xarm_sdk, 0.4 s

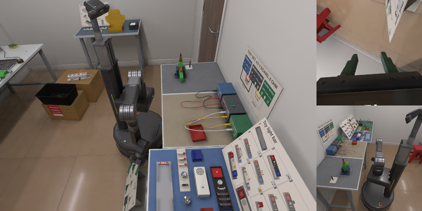R 153 -569 427, -25 -77 -58, 81 17 -56, 55. Base. Camera 563 -1129 1699, -21 70 -68, 97 23 -6
arm.set_servo_cartesian([153.0, -568.7, 427.5, -136.1, 35.7, 131.2])
arm.set_gripper_position(421)
base.move(0.0, 0.0, 0.0)

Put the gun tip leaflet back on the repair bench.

arm.set_servo_cartesian([179.0, -542.0, 338.1, -140.6, 37.2, 130.0])
base.move(0.1, 0.0, 0.0)
